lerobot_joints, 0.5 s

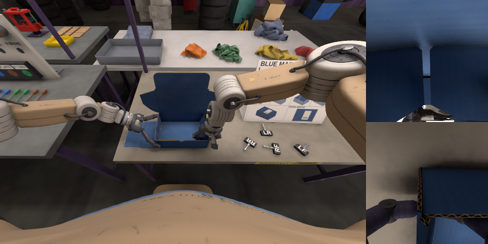R joints 93 10 -112 102 -65 -8 90, 359 -102 24, 9 6 -99, -1 100 5, 16, tips 0 -16 127, 0 16 128. L joints 74 42 -108 88 -21 27 -39, 403 109 37, 0 -81 -58, 100 -1 0, 126, tips 0 84 139, 0 -83 139. Torso joints 493. Base. Head 0 55. Camera 94 2 552, 57 0 -82, 0 -100 0
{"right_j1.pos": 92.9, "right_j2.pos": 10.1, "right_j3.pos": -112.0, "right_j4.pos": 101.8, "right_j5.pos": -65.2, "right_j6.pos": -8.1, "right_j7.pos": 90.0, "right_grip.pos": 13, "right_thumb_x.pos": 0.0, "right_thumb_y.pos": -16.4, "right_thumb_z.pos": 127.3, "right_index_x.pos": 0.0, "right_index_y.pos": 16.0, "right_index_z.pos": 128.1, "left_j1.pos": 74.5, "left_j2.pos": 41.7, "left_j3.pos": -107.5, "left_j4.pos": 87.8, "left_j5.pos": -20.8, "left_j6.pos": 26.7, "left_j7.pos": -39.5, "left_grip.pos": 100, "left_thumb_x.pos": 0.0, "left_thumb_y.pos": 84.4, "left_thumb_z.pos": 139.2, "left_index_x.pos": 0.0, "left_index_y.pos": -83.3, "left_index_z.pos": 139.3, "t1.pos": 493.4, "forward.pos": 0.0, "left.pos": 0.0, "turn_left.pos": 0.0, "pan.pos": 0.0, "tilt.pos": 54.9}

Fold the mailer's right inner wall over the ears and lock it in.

{"right_j1.pos": 92.7, "right_j2.pos": 10.2, "right_j3.pos": -112.2, "right_j4.pos": 101.9, "right_j5.pos": -65.2, "right_j6.pos": -8.3, "right_j7.pos": 89.9, "right_grip.pos": 0, "right_thumb_x.pos": 0.0, "right_thumb_y.pos": -4.3, "right_thumb_z.pos": 122.2, "right_index_x.pos": 0.0, "right_index_y.pos": -7.0, "right_index_z.pos": 116.5, "left_j1.pos": 74.8, "left_j2.pos": 42.8, "left_j3.pos": -107.5, "left_j4.pos": 87.9, "left_j5.pos": -21.3, "left_j6.pos": 27.5, "left_j7.pos": -39.9, "left_grip.pos": 100, "left_thumb_x.pos": 0.0, "left_thumb_y.pos": 99.8, "left_thumb_z.pos": 126.9, "left_index_x.pos": 0.0, "left_index_y.pos": -99.4, "left_index_z.pos": 130.0, "t1.pos": 493.3, "forward.pos": -0.1, "left.pos": 0.0, "turn_left.pos": 0.0, "pan.pos": 0.0, "tilt.pos": 54.9}
